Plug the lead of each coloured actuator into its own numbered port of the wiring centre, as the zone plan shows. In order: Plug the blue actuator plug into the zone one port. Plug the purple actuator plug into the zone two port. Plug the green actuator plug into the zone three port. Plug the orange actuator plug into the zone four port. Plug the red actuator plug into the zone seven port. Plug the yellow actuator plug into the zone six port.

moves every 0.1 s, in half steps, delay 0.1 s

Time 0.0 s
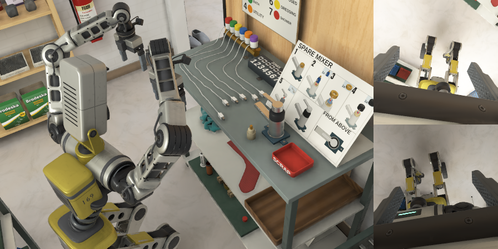C544 R463704495500600500573500431110e471679430 L425703559500600500573500431110e359674546

hold
R500496500 L500496500
R500488500e500488500 L500488500e500488500
R500476500e500474500 L500476500e500474500
R500464500e500462500 L500464500e500462500
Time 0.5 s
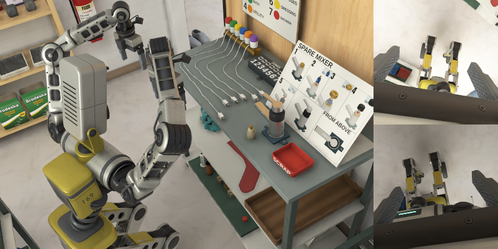C544 R463702495500600500573500431110e471678430 L425701559500600500573500431110e359673546

R500454500e500458500 L500454500e502458500
R500446500e498454504 L500446500e504456500
R500450500e498456502 L500450500e502456500
R500454500e498456500 L500454500e502458500
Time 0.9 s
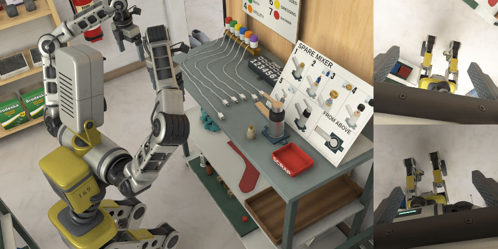C544 R463691495500600500573500431110e471670430 L425691559500600500573500431110e360665546

R500460500e500458500 L500460500e500458500
R500460500e502458500 L500460500e498458500
R500460500e502458500 L500460500e498458500
R500458500e500458500 L500458500e500458500
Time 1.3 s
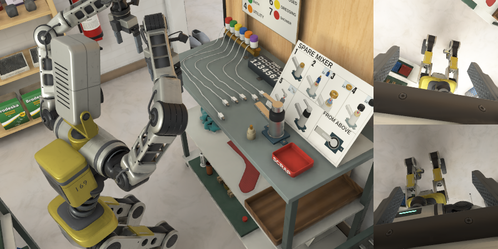C544 R463683495500600500573500431110e470660430 L425682559500600500573500431110e360655546

R500458500e500458500 L500456500e500458500
R500458500e500458500 L500458500e500458500
R500458500e500458500 L500460500e500458500
R500458500e500458500 L500460500e500458500
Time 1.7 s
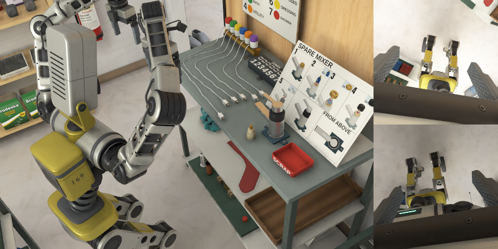C544 R463673495500600500573500431110e470651430 L425673559500600500573500431110e360646546

R500458500e500458500 L500458500e500458500
R500460500e500458500 L500458500e500458500
R500460500e500458500 L500460500e500458500
R500464500e502460498 L500464500e498458500
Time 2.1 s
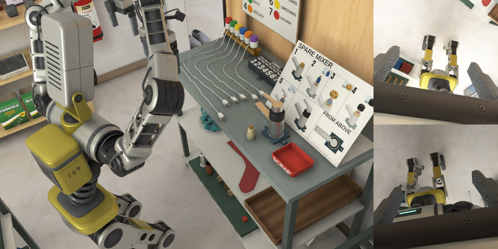C544 R463665495500600500573500431110e470642430 L425664559500600500573500431110e360637546

R500474500e504464496 L500474500e494462503
R500486500e504478496 L500486500e496476502
R500496500
hold
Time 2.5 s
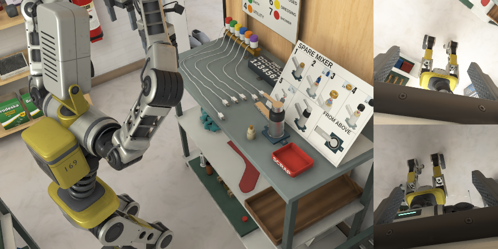C544 R463660495500600500573500431110e471635430 L425659559500600500573500431110e359630546

hold
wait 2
B502500497
B507500488
B514500476
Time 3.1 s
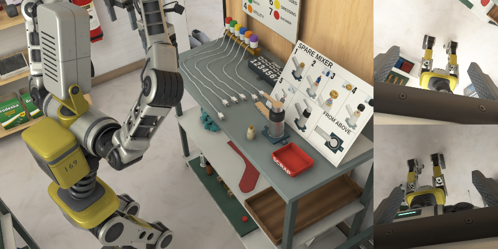C544 R463660495500600500572500431110e471635430 L425659559500600500572500431110e359630546

B521499464
B527499454
L504500500 B533498444
R502500498 B537498436
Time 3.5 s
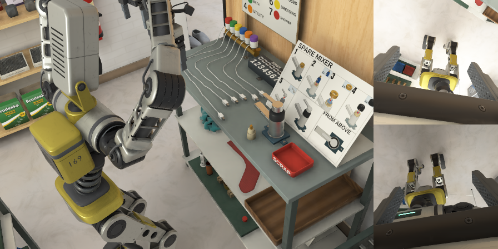C544 R471660492500600500565500424110e473635427 L440659560500600500565500424110e373630554

B541497429
B543497425
B545497422
B546497421
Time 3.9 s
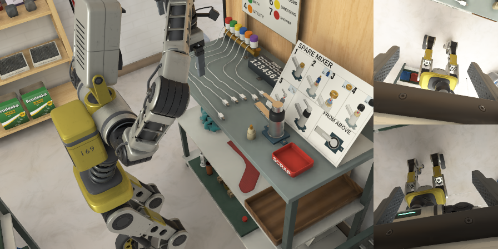C544 R487660484500600500548500412110e475635420 L471659557500600500548500413110e404630565

B545497422
B543497425
B540497430
B537497436
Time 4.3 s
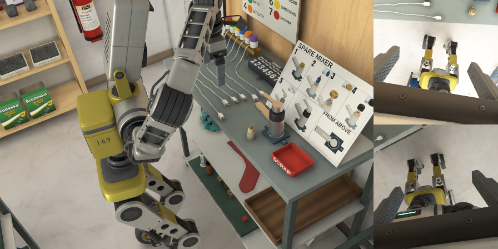C544 R503660472500600500527500404110e476635412 L504659547500600500527500404110e440630570

B532498444
B526499454
B520500465
B514500477
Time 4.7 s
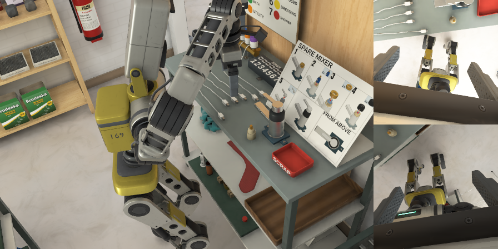C544 R513660460500600500509500400110e476635405 L528659533500600500509500400110e471630567

L498500502 B507500489
R500500502 L498500502
hold
hold
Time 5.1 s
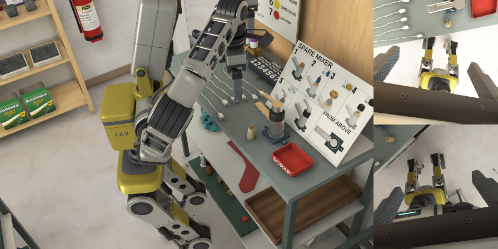C544 R515660458500600500506500400110e476635405 L532659531500600500506500400110e474630566

hold
L504516504488492505500e513514531
L505534512473482511500e525532566
L508554521457476516500e530554602
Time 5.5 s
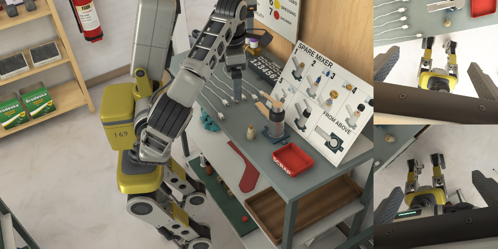C544 R515660457500600500506500400110e476635405 L531661531498600494510494401110e476633573

L508568523448472519500e524574620
L505578526442470520500e511592630
L501582528440470520460
L495584531440470522460
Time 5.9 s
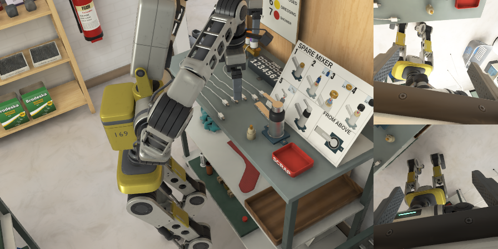C544 R515660458500600500506500400110e476635405 L533674536490592461530465411110e479646593

L493584535440468524460
L494582537440466528466
L492582543445464530500
L492582545449464533500
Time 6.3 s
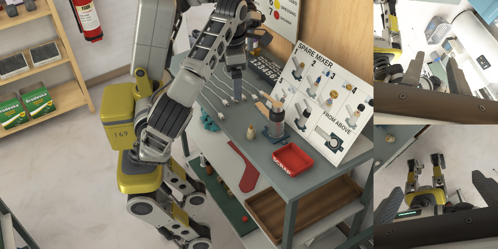C544 R515660458500600500506500400110e476635405 L532692543490563423556440443036e472669614

L493580549451462535500e438604540
L495582551457460536500e435592529
L497586555462460538500
L500586556468458537500
